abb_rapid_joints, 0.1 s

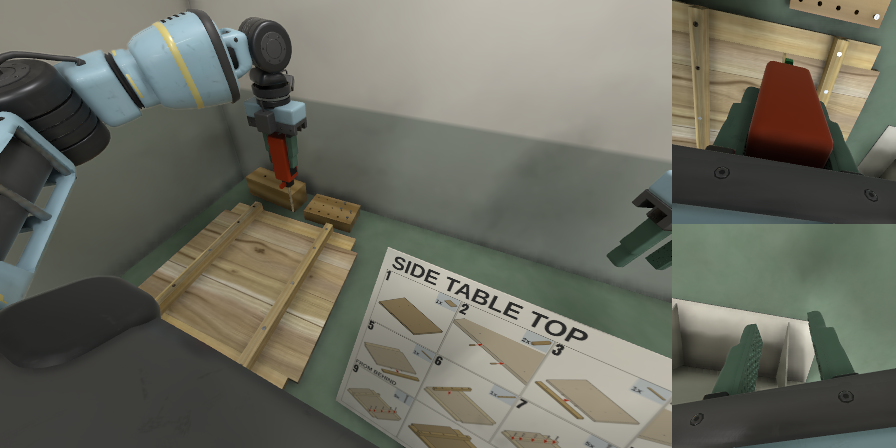R joints 134 43 -95 91 -77 96 -152, 540 -250 265, 1 0 -100, 34 -94 0, 40. L joints 131 47 -97 77 99 -97 30, 582 350 243, -1 0 -100, 0 -100 0, 42. Torso joints 410. Base. Head 25 45. Camera 186 35 528, 64 30 -71, 42 -91 0
T_ROB_R: MoveAbsJ [134.2,43.2,-95.2,91.4,-77.3,96.3,-151.6], vmax, fine, tool0;
T_ROB_R: g_MoveTo 40.2;
T_ROB_L: MoveAbsJ [131.4,47.1,-97.1,77.0,99.3,-96.5,29.8], vmax, fine, tool0;
T_ROB_L: g_MoveTo 41.8;
Set_torso [410.1];
Set_base [0.0,0.0,0.0];
Set_head [25.1,44.9];

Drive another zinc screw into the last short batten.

T_ROB_R: MoveAbsJ [134.0,43.3,-95.2,91.4,-77.3,96.2,-151.6], vmax, fine, tool0;
T_ROB_L: MoveAbsJ [130.3,37.0,-97.5,64.2,99.7,-95.9,27.0], vmax, fine, tool0;
T_ROB_L: g_MoveTo 31.8;
Set_base [-0.1,0.0,0.0];
Set_head [25.0,45.0];
